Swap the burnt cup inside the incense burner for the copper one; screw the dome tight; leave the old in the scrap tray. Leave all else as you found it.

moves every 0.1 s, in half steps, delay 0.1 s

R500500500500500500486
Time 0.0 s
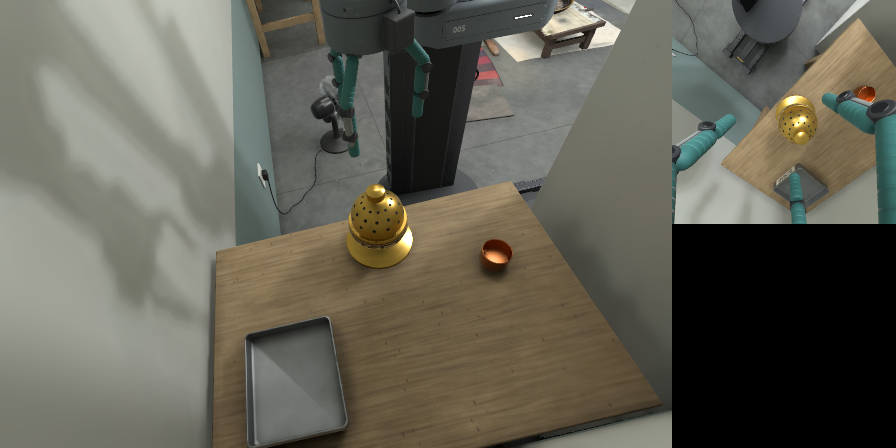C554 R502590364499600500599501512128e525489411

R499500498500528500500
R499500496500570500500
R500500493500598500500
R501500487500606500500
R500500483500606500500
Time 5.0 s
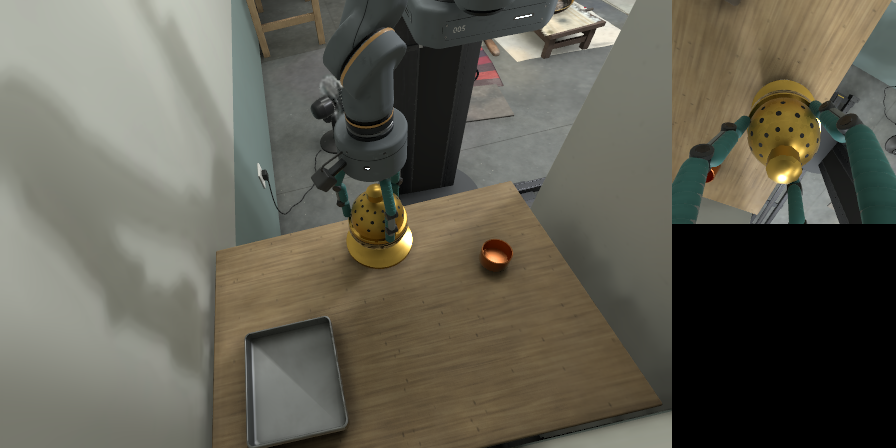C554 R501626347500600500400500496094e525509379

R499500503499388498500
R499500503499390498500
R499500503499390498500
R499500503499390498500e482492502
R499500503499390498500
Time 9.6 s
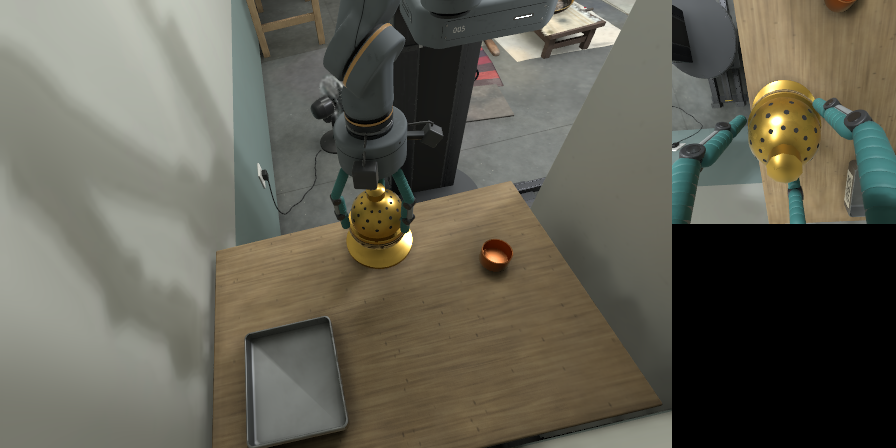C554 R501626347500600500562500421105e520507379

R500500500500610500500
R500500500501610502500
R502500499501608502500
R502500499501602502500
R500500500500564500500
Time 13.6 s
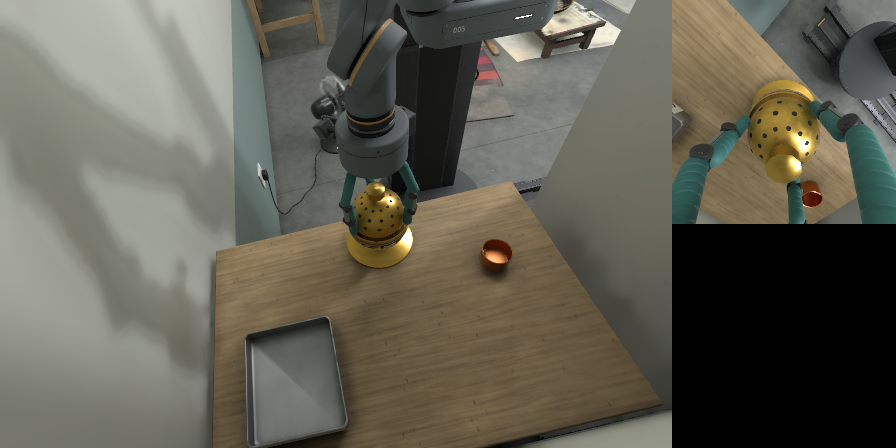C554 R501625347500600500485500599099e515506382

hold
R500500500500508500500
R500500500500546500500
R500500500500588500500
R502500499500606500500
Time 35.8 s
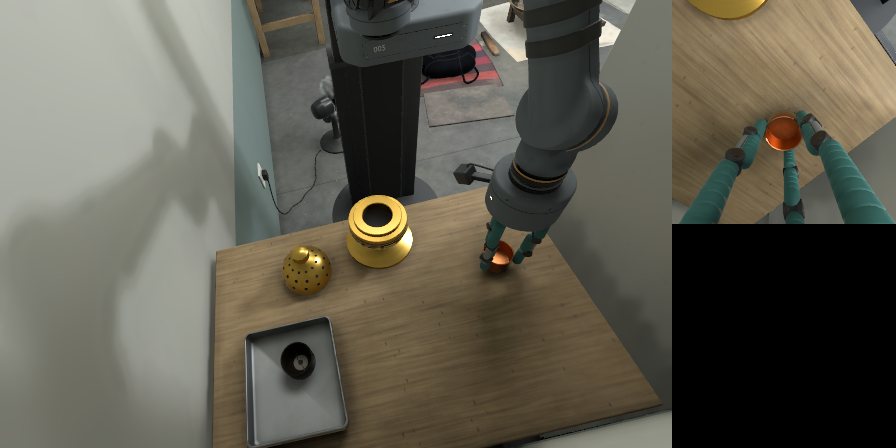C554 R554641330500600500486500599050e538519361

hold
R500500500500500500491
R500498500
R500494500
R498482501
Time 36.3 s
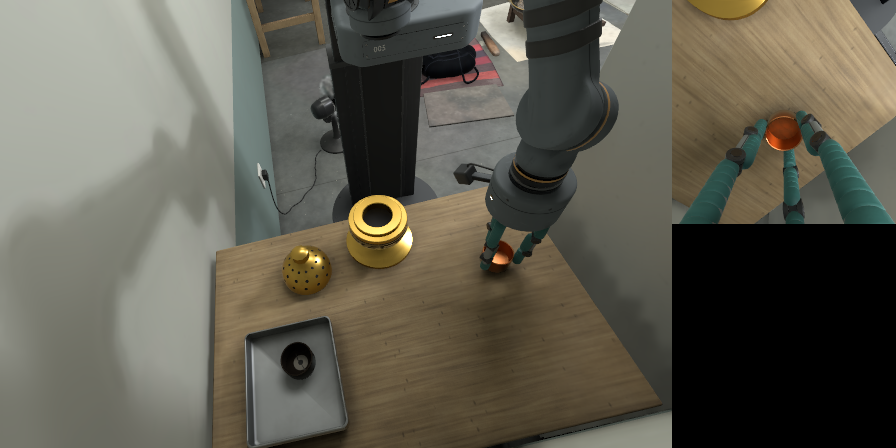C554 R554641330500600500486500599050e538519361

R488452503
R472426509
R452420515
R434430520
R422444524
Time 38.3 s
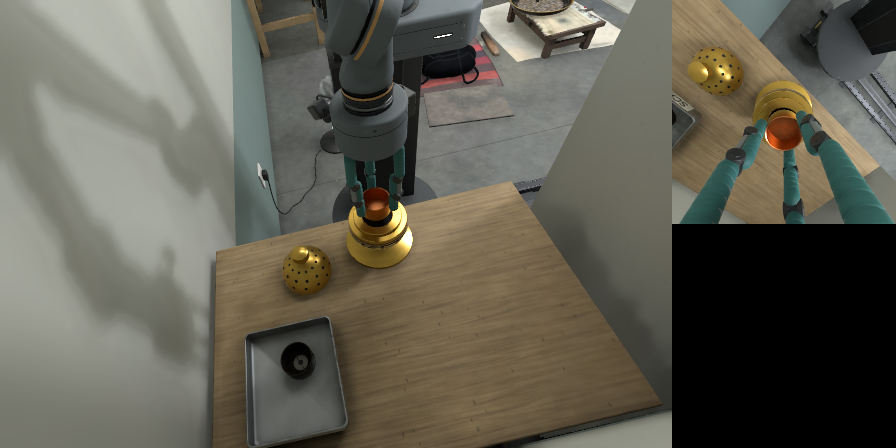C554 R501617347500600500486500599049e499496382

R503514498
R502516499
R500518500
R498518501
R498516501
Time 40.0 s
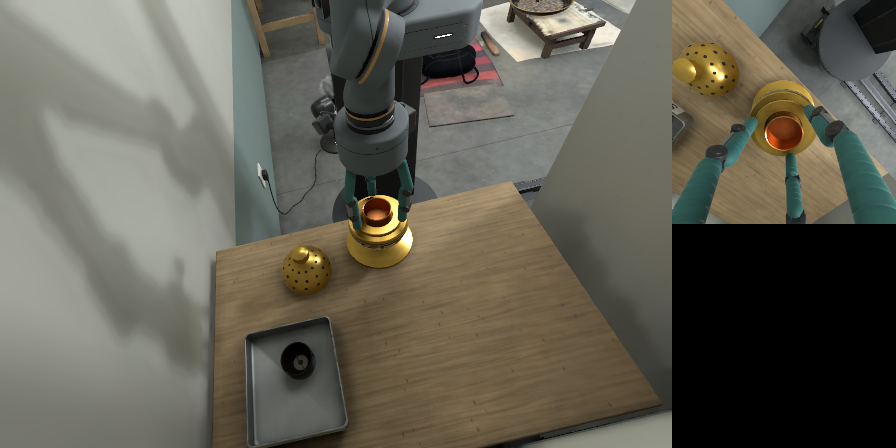C554 R502624347500600500486500599081e500500377

hold
hold
hold
hold
hold
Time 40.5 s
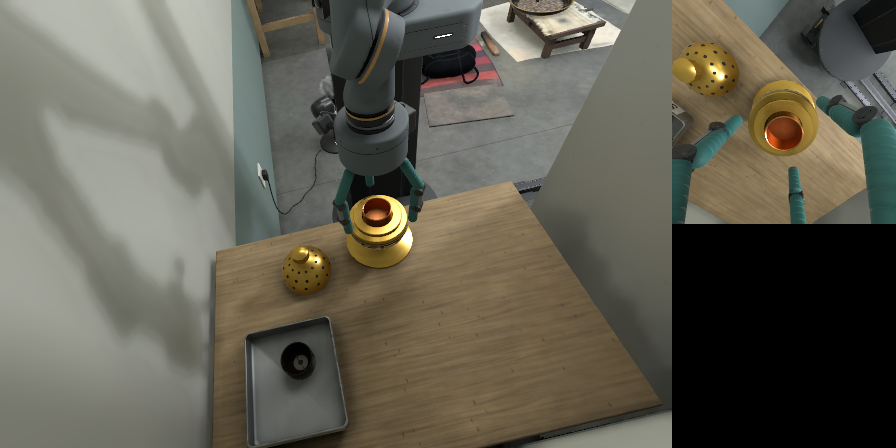C554 R502624347500600500486500599114e500500377

R500496500
R500486500
R493476497
R460474481
R423478465
R400492456
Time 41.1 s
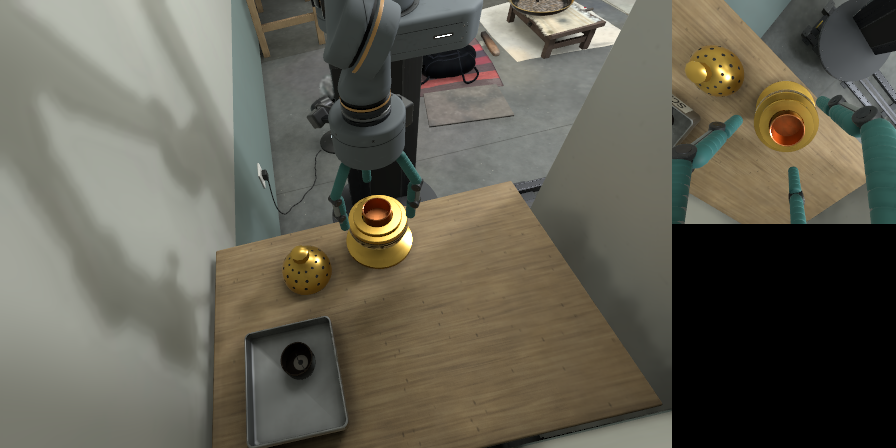C554 R496619344500600500486500599114e494498379

R397506454
R399516455
R406522457
R430524468
R455524480
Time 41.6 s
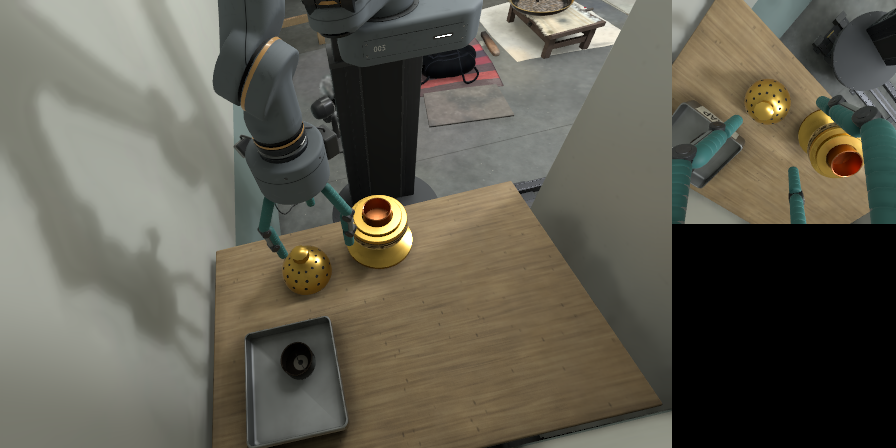C554 R469622333500600501486499599114e479507372

R481514489
hold
hold
hold
hold
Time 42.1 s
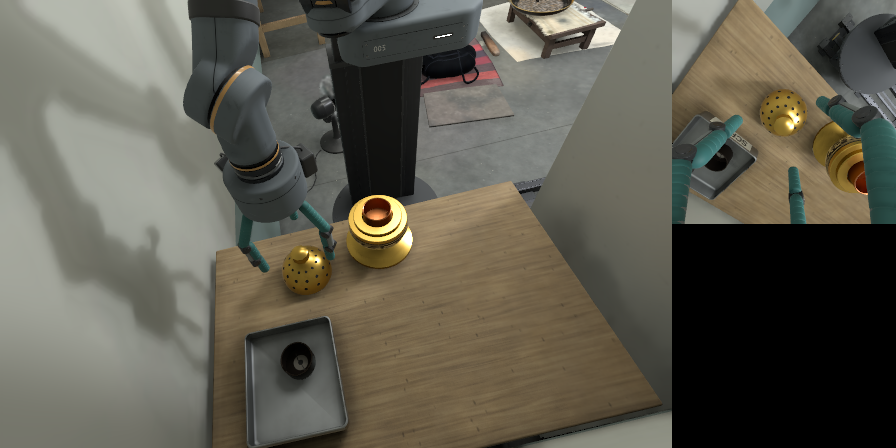C554 R465624331500600501486499599114e477509371

hold
R500512500
R500528500
R498550501
R498566501
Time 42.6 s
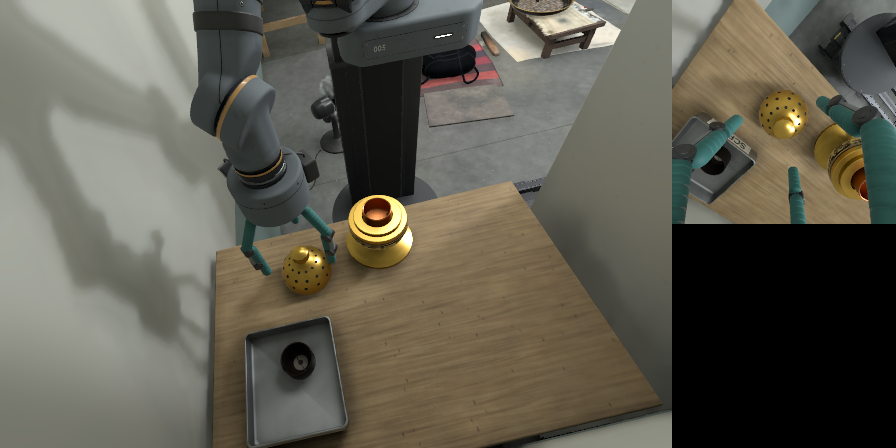C554 R465630331500600500486499599114e476512368

R498572501
R499568498
R500550500
R500532500
R500514500
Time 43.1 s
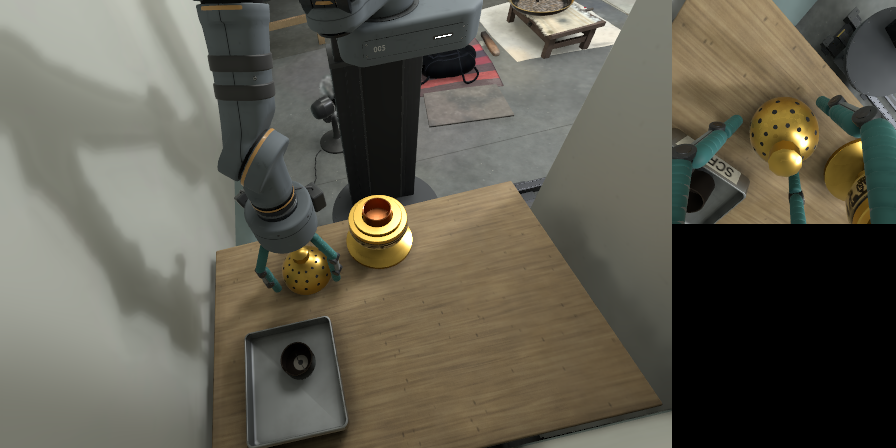C554 R465645331500600501486499599114e475521362

R500504500
hold
hold
R500500500500500500460
R500500500500500500460
R500500500500500500460
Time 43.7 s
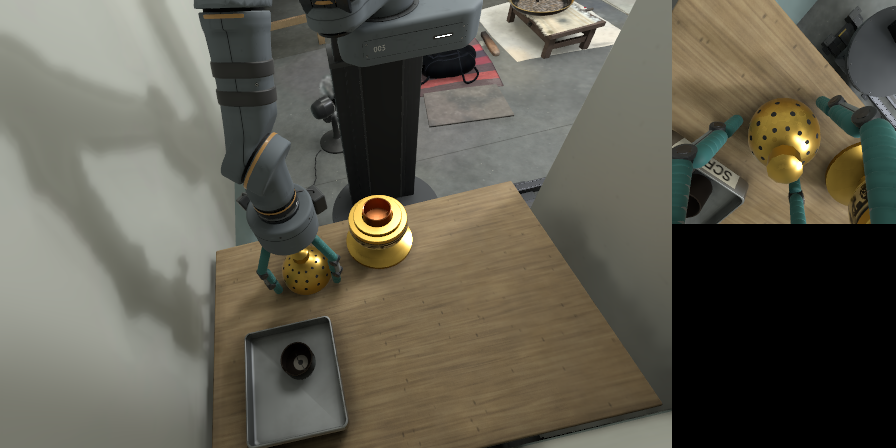C554 R465646331500600500486500599108e474523361

R500500500500500500460
R500500500500500500460
R500500500500500500490
R500500500500500500490
R500500500500500500490
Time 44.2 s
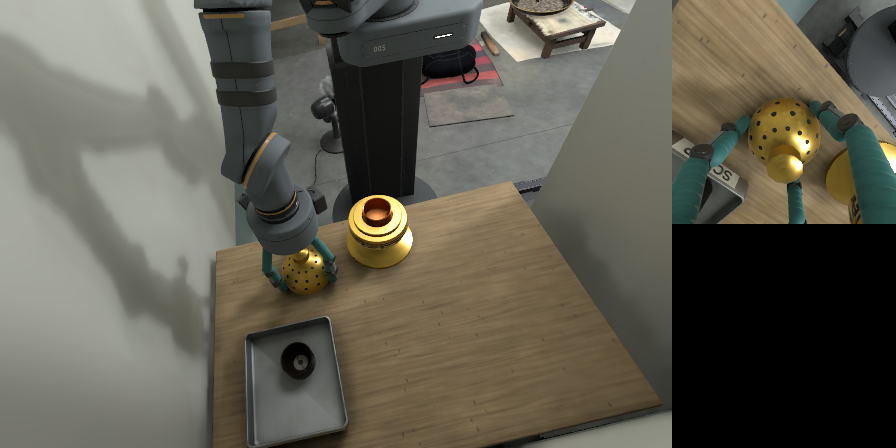C554 R465646331500600500486500599094e474522361

hold
R500494500
R500482500500496500500
R506448501500484500500
R511414505500472500500
R524398510500464500500
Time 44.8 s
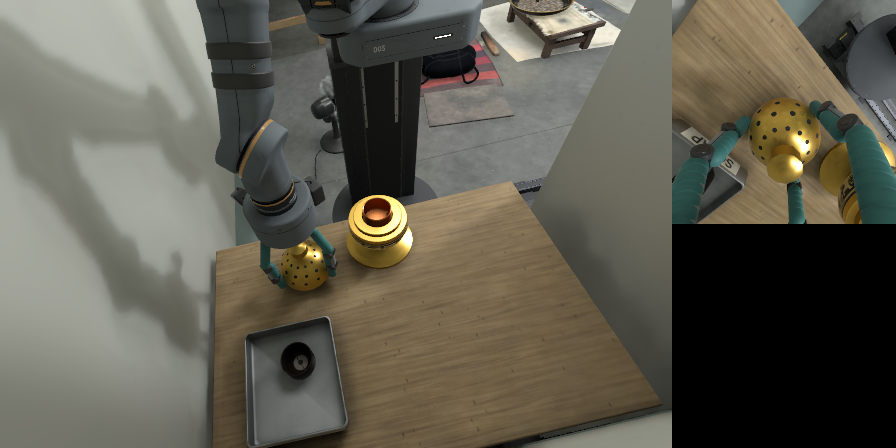C554 R466639331500600500478500598094e475519363

R538404517502464499500
R556418525502464499500
R569434531502464499500
R583454538502462499500
R591474542502462499500
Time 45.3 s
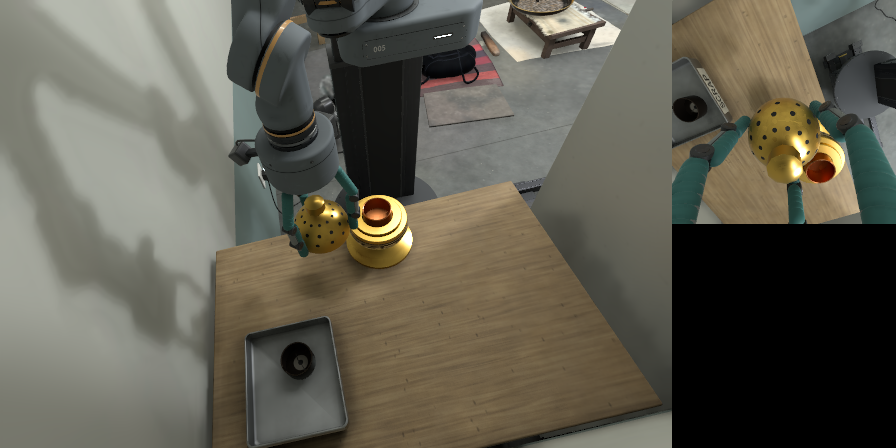C554 R480617337500600499447500585094e484502377

R593494541502464499500
R586508538502464499500e541494514
R562518528502464499500
R534518518502466499500
R514512507501480497500
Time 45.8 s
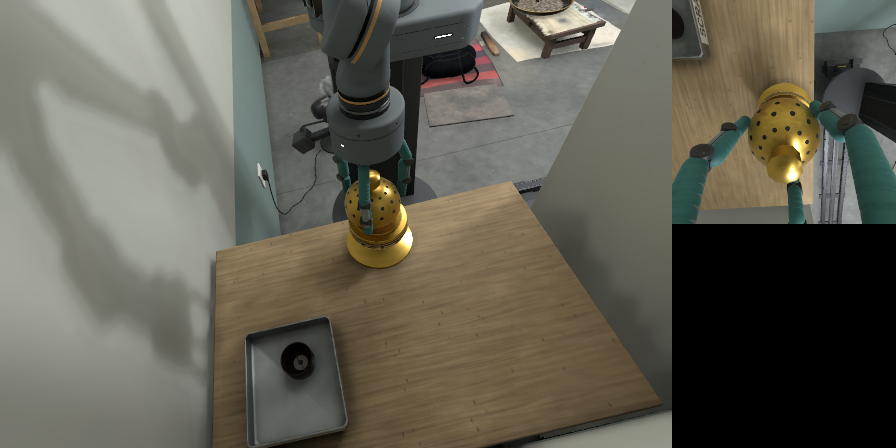C554 R500618346499600500421499562094e496498382

hold
R500498500500500500500
hold
R500498500
hold
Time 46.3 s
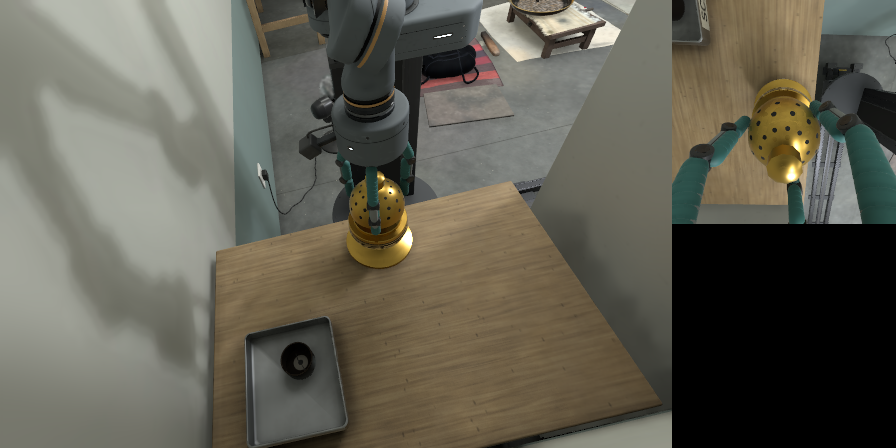C554 R502619346500600500418500557094e497498382

R500504500
R500512500
R500522500
R500526500
R500520500
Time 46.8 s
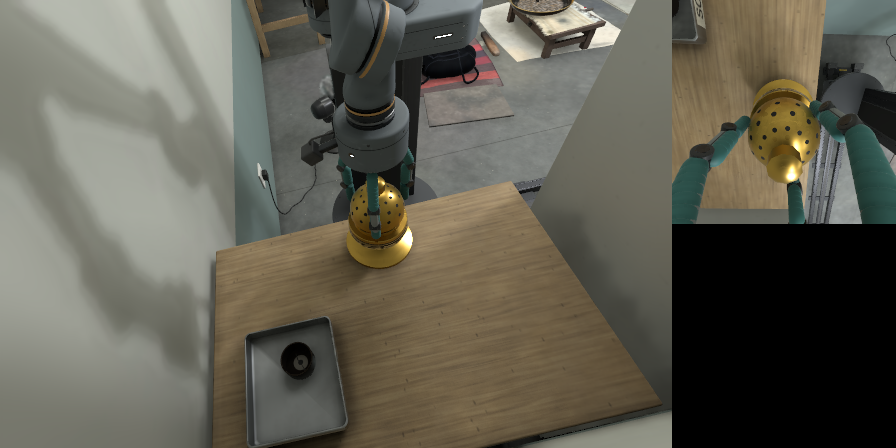C554 R502623346500600500418500557094e497500379

R500512500
R501504502500506500500
R501502502500518500500
R501502502500552500500
R501502502500588500500
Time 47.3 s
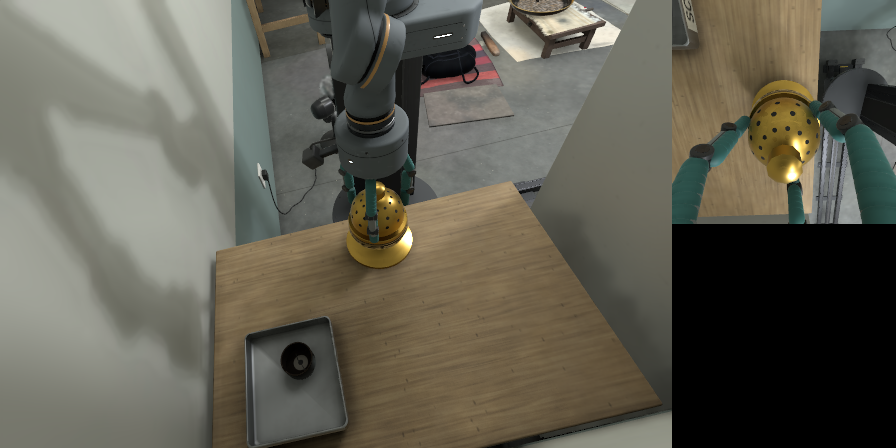C554 R502625346500600500425500566094e498501377

R501502502500606500500
R501502502500608500500
R501502502500608500500
R501502502500608500500
R501502502500608500500
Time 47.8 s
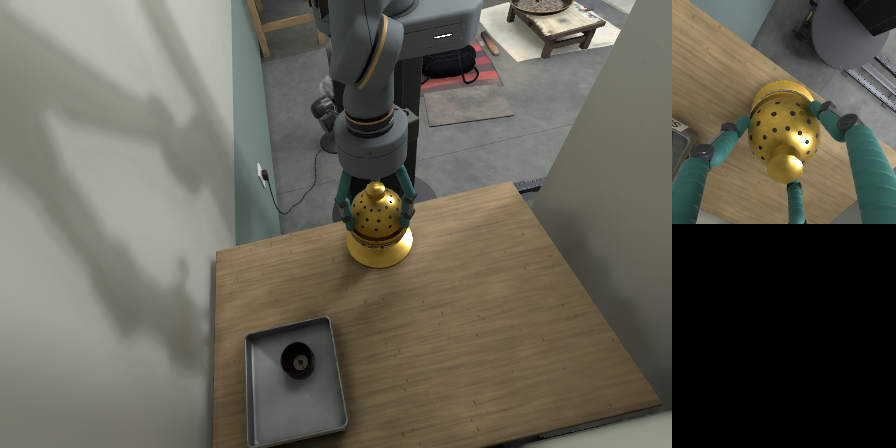C554 R501625346500600500513500599094e499501376

R501502502501608502500
R501502502501608502500
R501502502501608502500
R501502502501608502500
R500502500501608502500
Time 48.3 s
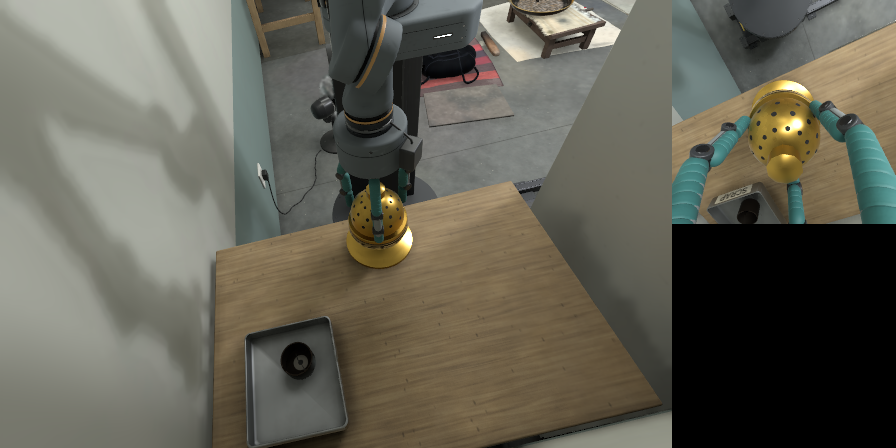C554 R502625346500600499595500531094e501500375

R500502500501608502500
R500502500501608502500
R500502500503608501500
R500502500503608501500
R500502500503608501500
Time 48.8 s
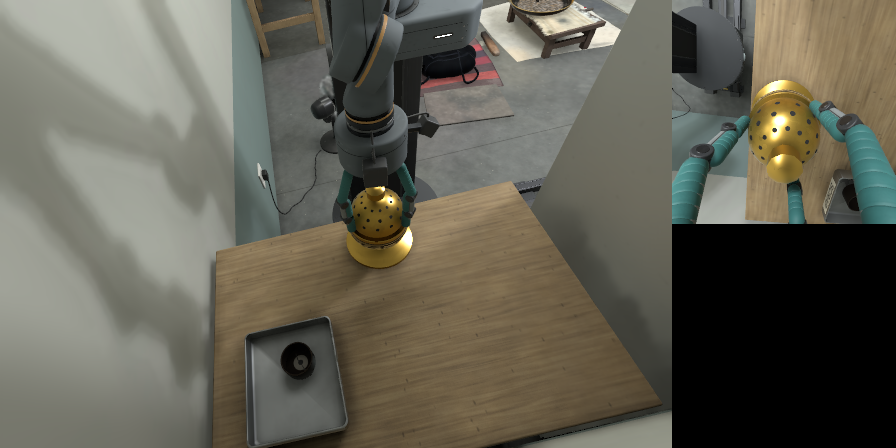C554 R502625346500600499576499435094e503499374

R500502500503608501500
R500502500503608501500
R500502500502606499500
R501502502502606499500
R501502502502608499500
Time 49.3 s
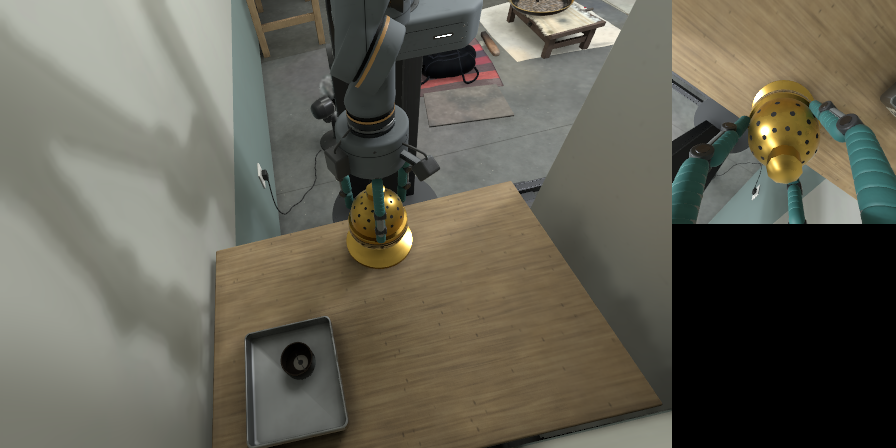C554 R502625346500600499496499400094e505499373

R501502502502608499500
R501502502502608499500
R501502502502608499500
R501502502502602499500
R501502502502564499500
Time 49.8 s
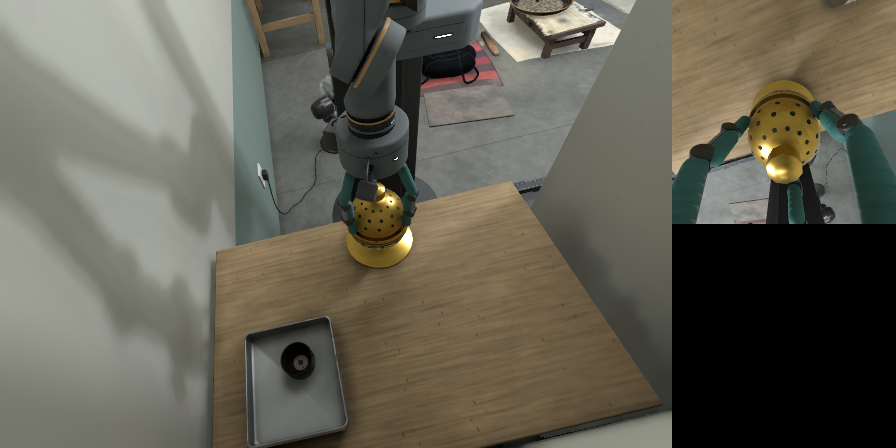C554 R501626346499600500409499459094e509500373

hold
hold
hold
R500498500500500500500
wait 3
R500500500500500500510
hold
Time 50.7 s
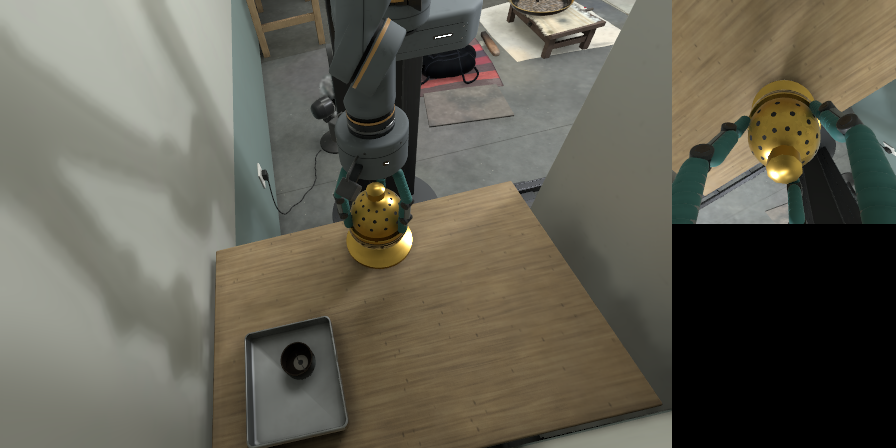C554 R501626346499600500405499469095e509500373

hold
hold
R500500500500482500500
R501502502502440499500
R501502502502406499500
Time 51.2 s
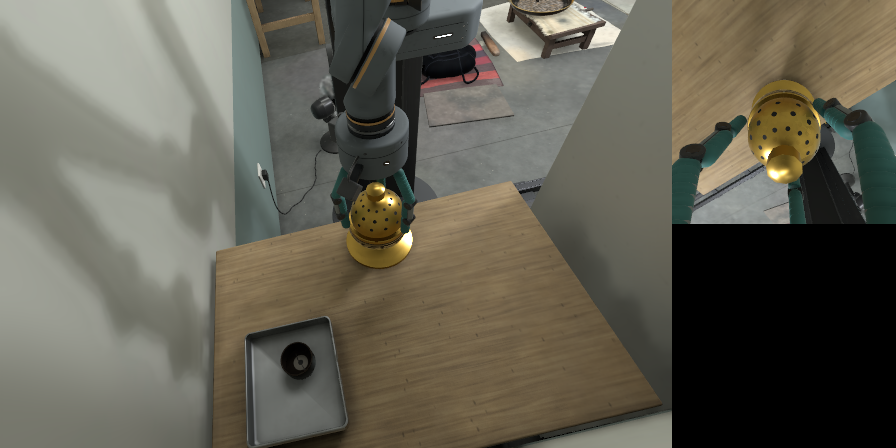C554 R501626346499600500407499464105e509500373

R500502500499394498500
R500500500499392498500
R500500500500394500500
R500500500500394500500
R500500500501394497500
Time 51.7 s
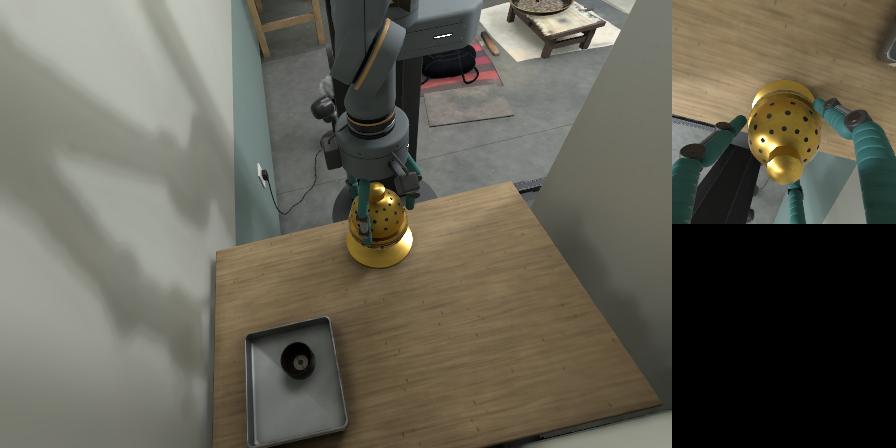C554 R502626346499600500475500403105e507500373

R500498500501394497500
R500500500500392500500
R500500500500392500500
R500500500502394499500
R498500501501394497500
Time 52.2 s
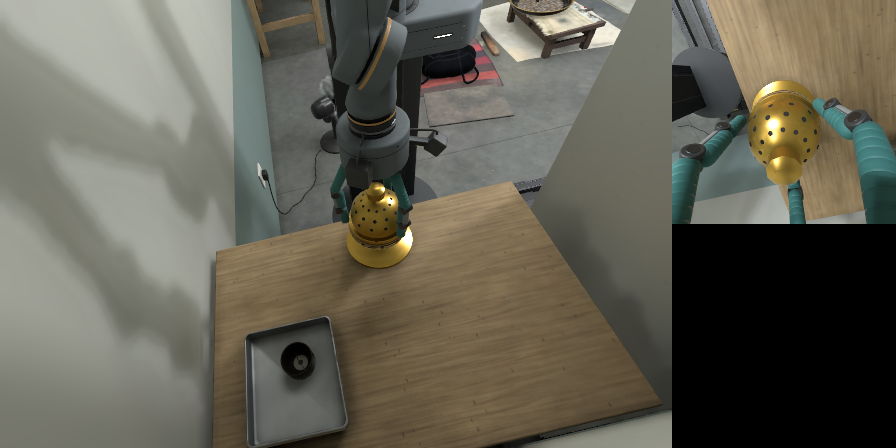C554 R502626346499600500569501428105e505500373

R498500501499394498500
R500498500499394498500
R502498499502392499500
R500500500502392499500
R500500500500394500500
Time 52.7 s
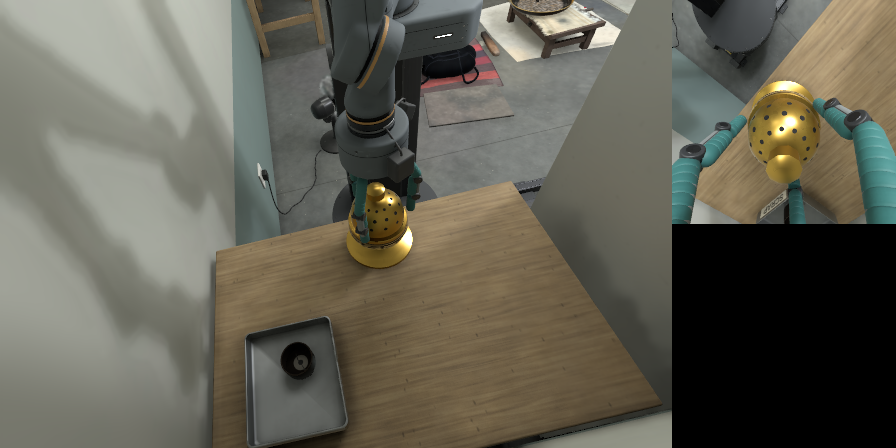C554 R502625347500600500598500520105e502500374

R500500500499410498500
R500500500500452500500
R500500500500486500500
hold
hold
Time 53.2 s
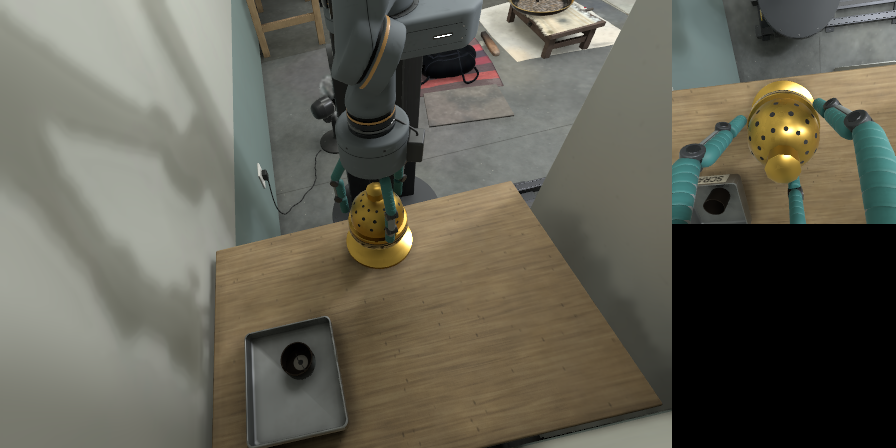C554 R502626346500600500568500574105e501500375

R498500501500502500460
R500500500500502500460
R500500500500500500460
R500500500500500500460
R500500500502500499460
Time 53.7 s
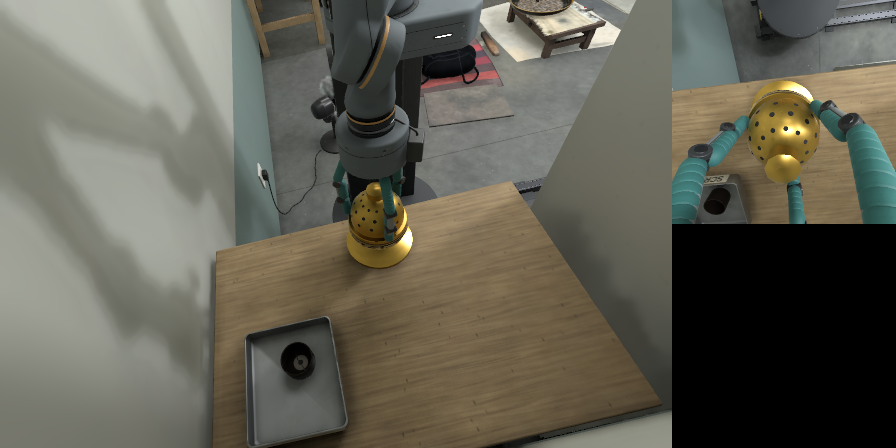C554 R502625346500600500568500573095e501500375

R500500500502500499490
R500502500500518500490
R500502500500558500490
R500502500500592500500
R500502500500606500500
